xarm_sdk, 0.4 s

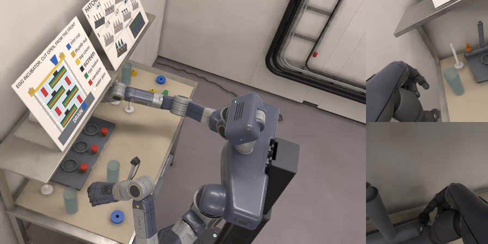R 768 -223 934, 29 39 -87, 80 -61 -1, 5, tips 16 33 124, 16 63 125, 6 44 68, -10 40 61, -20 38 55. L 463 271 1116, 17 -15 -97, -96 -25 -13, 25, tips 15 -19 125, 15 -75 125, 6 -43 74, -10 -40 66, -21 -39 59. Base. Camera 184 898 2344, 6 -66 -75, -94 -28 17
right.set_servo_cartesian([767.5, -222.9, 933.8, -179.2, -29.2, 52.3])
right.set_gripper_position(44)
right.move_thumb(15.8, 33.5, 124.2)
right.move_index(16.2, 63.3, 125.0)
right.move_middle(6.4, 43.6, 67.8)
right.move_ring(-9.5, 40.0, 60.7)
right.move_little(-20.5, 38.0, 54.5)
left.set_servo_cartesian([463.2, 270.9, 1116.0, -172.2, -10.9, -77.0])
left.set_gripper_position(220)
left.move_thumb(14.7, -19.2, 124.7)
left.move_index(15.2, -74.7, 125.4)
left.move_middle(6.2, -43.4, 73.8)
left.move_ring(-9.6, -40.2, 65.7)
left.move_little(-21.3, -38.9, 59.5)
base.move(0.0, 0.0, 0.0)

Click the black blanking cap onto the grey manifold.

right.set_servo_cartesian([767.7, -223.1, 927.9, -179.8, -29.1, 53.2])
right.set_gripper_position(0)
right.move_thumb(20.9, 73.3, 103.3)
right.move_index(23.1, 26.4, 105.0)
right.move_middle(6.5, 43.9, 67.8)
right.move_ring(-10.5, 40.9, 60.4)
right.move_little(-20.5, 40.2, 54.7)
left.set_servo_cartesian([463.3, 270.8, 1115.9, -172.2, -10.9, -77.0])
left.set_gripper_position(224)
left.move_thumb(14.6, -19.2, 124.7)
left.move_index(15.2, -75.0, 125.2)
left.move_middle(6.2, -43.3, 73.4)
left.move_ring(-9.7, -40.2, 65.6)
left.move_little(-20.7, -38.9, 59.1)
